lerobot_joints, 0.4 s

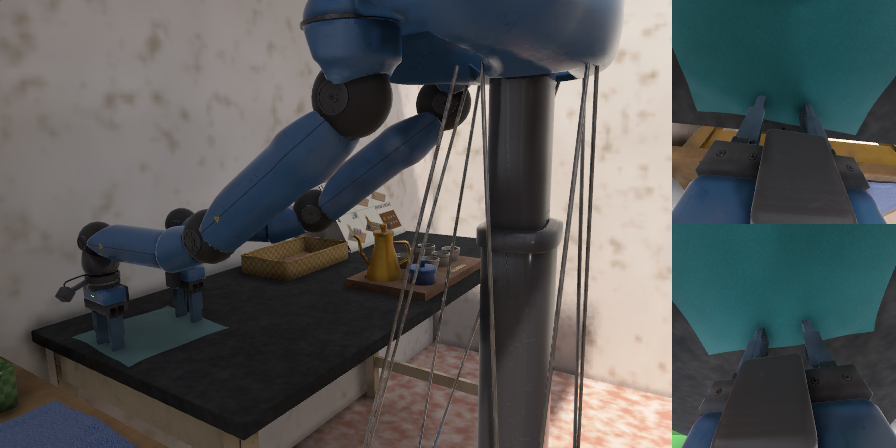R joints -21 46 46 0 -91 -58, 646 -1 814, 1 0 -100, 98 -20 1, 50. L joints -2 47 44 0 -91 -100, 686 193 813, 0 -1 -100, -98 21 0, 50. Torso joints 627. Base. Camera -264 903 1255, 47 -86 -18, -88 -47 -3
{"right_j1.pos": -20.7, "right_j2.pos": 45.6, "right_j3.pos": 46.1, "right_j4.pos": 0.0, "right_j5.pos": -91.0, "right_j6.pos": -57.8, "right_grip.pos": 53, "left_j1.pos": -2.0, "left_j2.pos": 46.6, "left_j3.pos": 44.2, "left_j4.pos": 0.4, "left_j5.pos": -90.6, "left_j6.pos": -99.9, "left_grip.pos": 53, "t1.pos": 627.2, "forward.pos": 0.0, "left.pos": 0.0, "turn_left.pos": 0.0}

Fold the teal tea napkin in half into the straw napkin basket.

{"right_j1.pos": -20.7, "right_j2.pos": 45.6, "right_j3.pos": 45.3, "right_j4.pos": -0.2, "right_j5.pos": -90.0, "right_j6.pos": -57.8, "right_grip.pos": 43, "left_j1.pos": -2.0, "left_j2.pos": 47.0, "left_j3.pos": 42.8, "left_j4.pos": 0.3, "left_j5.pos": -89.7, "left_j6.pos": -99.8, "left_grip.pos": 43, "t1.pos": 626.7, "forward.pos": 0.0, "left.pos": 0.2, "turn_left.pos": 0.0}
